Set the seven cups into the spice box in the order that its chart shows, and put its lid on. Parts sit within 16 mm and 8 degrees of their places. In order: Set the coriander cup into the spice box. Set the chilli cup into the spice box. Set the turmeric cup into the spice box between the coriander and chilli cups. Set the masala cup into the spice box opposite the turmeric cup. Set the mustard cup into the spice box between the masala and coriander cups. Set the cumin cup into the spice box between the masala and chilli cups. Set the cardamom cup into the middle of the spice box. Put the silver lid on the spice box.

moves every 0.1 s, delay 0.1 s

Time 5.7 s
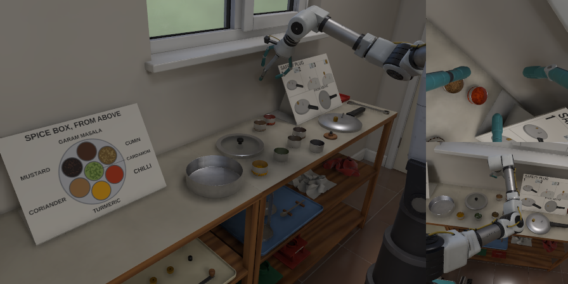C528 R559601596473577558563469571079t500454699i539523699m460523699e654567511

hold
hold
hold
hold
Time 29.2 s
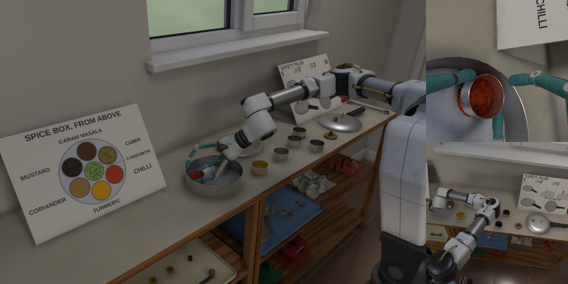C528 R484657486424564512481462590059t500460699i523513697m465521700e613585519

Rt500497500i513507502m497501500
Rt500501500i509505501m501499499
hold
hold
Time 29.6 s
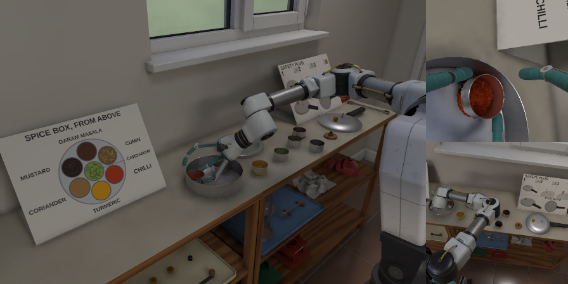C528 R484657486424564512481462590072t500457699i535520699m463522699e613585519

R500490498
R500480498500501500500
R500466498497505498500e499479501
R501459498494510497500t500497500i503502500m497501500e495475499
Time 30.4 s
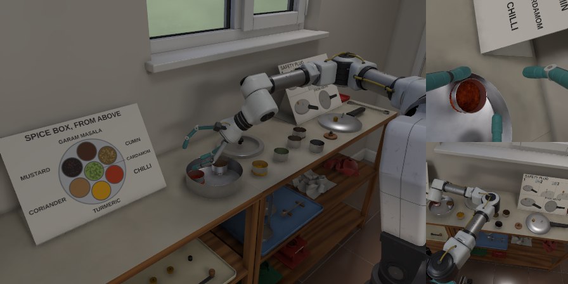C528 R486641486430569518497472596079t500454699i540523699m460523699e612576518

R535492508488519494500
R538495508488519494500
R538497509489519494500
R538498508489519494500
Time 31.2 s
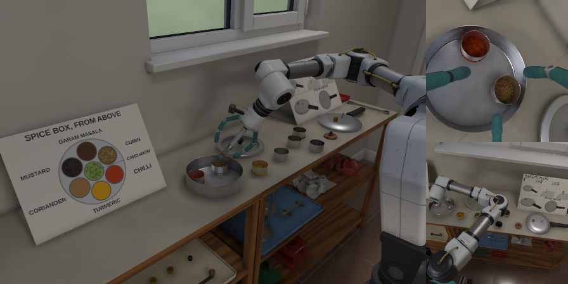C528 R512640492450583524538497592080t500454699i540523699m460523699e623573521

R539506509489519494500
R540508510489519494500
R539510509488519493500
R540511510488519493500
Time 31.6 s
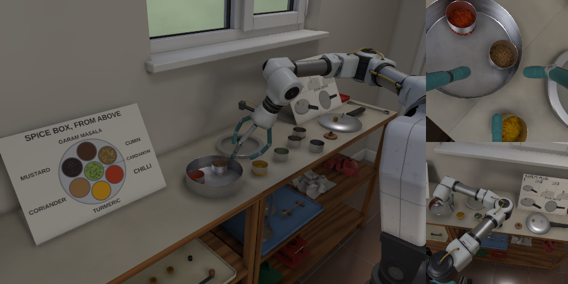C528 R526643496460589522558506582080t500454699i540523699m460523699e631574523

R539513510488519494500
R540514510489519494500
R537514509490518494500
R532513508491516495500
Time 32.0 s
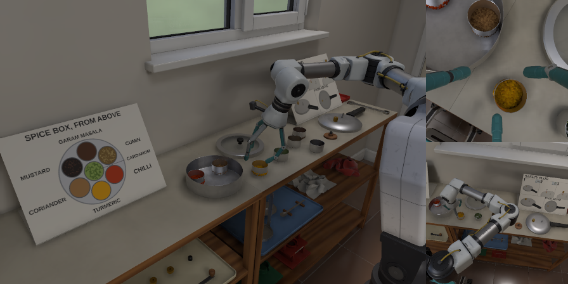C528 R540648499471594517575512566080t500454699i540523699m460523699e640577524

R524510506493512496500
R516507504495508497500
R508503501
hold
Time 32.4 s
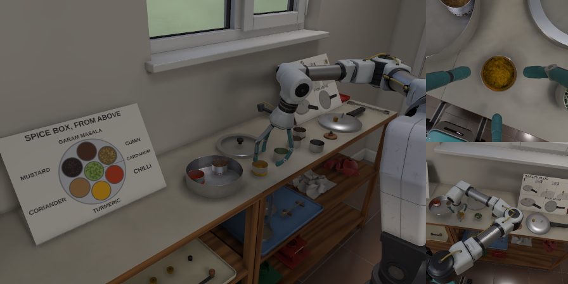C528 R548651501477596512583513554080t500454699i540523699m460523699e647579524

R501499499
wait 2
R499504499
R498511499e501502500
R498517499
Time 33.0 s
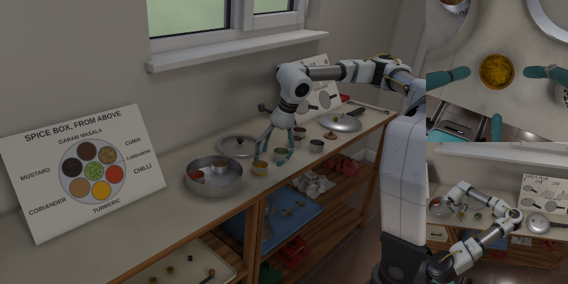C528 R549652501477597512584513553080t500454699i540523699m460523699e648580524

R498519499
R499519499
R500517499t500503500i498499500m502499500
R499512499t500504500i496497500m504497500
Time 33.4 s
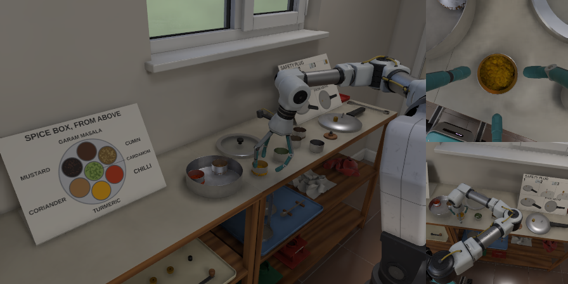C528 R548659501478597512584513553080t500454699i540523699m460523699e647582524

R500507499t500508499i490494499m510494499
Rt500501500i499499500m501499500
Ri502501501
Rt500497501
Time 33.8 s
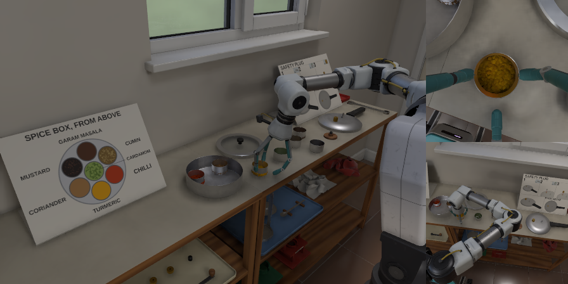C528 R548662501477597512584513553065t500460699i533519698m467519699e647583524

Rt500506501i496498501m504498501
Rt500511500i491495500m509495500
Rt500504499i494497499m506497499
Rt500507498i489493498m510495498
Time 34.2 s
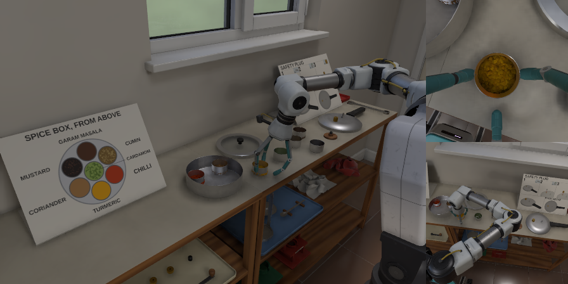C528 R548662502477597512584513553063t500462700i534520700m467519700e647583524

R500494499i490492497m507496498
R500486498t500510499i490491498m508495499
R499472498500501500500t500510499i492490498
R498459498500503500500i493489499
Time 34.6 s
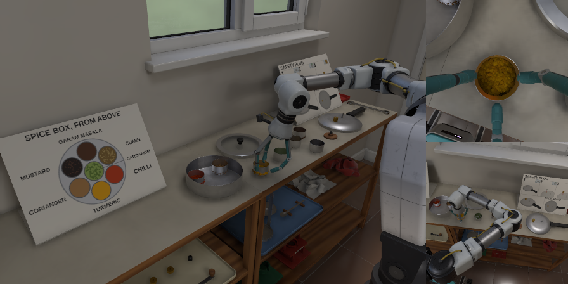C528 R548660502477597512584513553053t500463699i529521699m477513697e647582524

R488454497501506500500i493488498
R473458495501509500500i492487498
R456470494500511500500
R443482492500512500500e441489494
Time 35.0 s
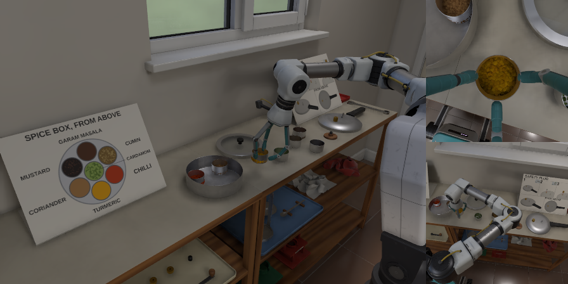C528 R545647501478597514587513548051t500464699i530521700m479512697e643577524

R437490492500512500500
R435496491501511500500
R435498491501510500500
R435501491501510501500
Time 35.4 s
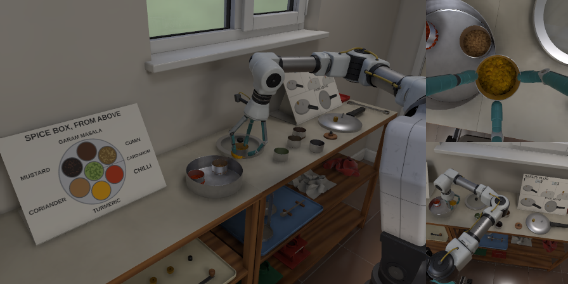C528 R525643500481597516593513536051t500464699i530521700m479512697e621574521

R438503492501510501500i492486497
R442504493500509501500
R453504494500507501500
R466503495501505501500
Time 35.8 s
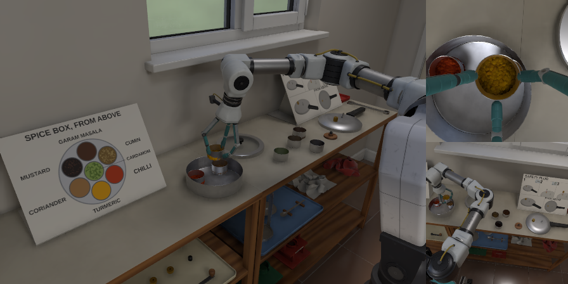C528 R504644498483597518596512525052t500464699i531520700m479512697e600574513

R480502496501503501500
R490500497
hold
hold
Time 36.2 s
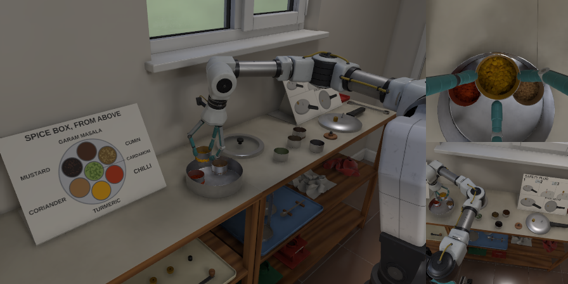C528 R495645497484597519597512520052t500464699i531520700m479512697e592575509

hold
hold
R500500499
R500506499
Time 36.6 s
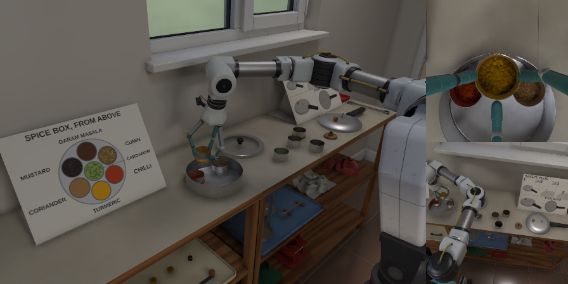C528 R495645497483597520597513521052t500464699i531520700m479512697e592575509

R501514499
R501523499
R500528499
R499528500
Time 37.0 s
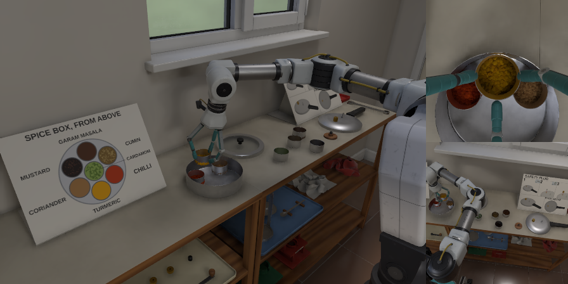C528 R495649497483597520597513520052t500464699i531520700m479512697e592577509

R499526500
R499521499
R500516499t500507499i494491498
R500510498t500502500i498497500
